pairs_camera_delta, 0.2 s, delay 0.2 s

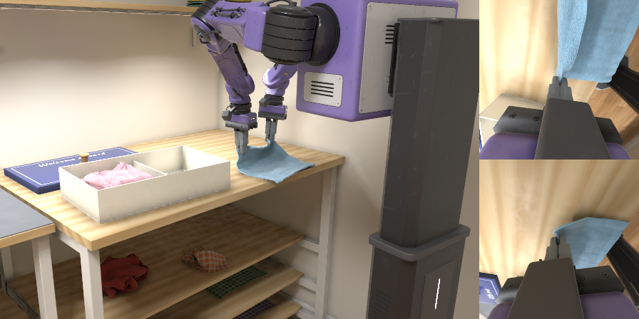R 109 -76 1663, -9 98 20, 95 14 -27, 6. L 7 -34 1507, 3 95 32, 77 18 -61, 5. Base. Camera 455, 1 -96 -27

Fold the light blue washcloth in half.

R: position x=+33 y=+0 z=-28 rotation rx=-0.1 ry=+0.0 rz=-0.2 grip=-1 | L: position x=+30 y=+0 z=-27 rotation rx=-0.2 ry=+0.0 rz=-0.1 grip=-5 | base forward=+0 left=+0 turn_left=+0.0
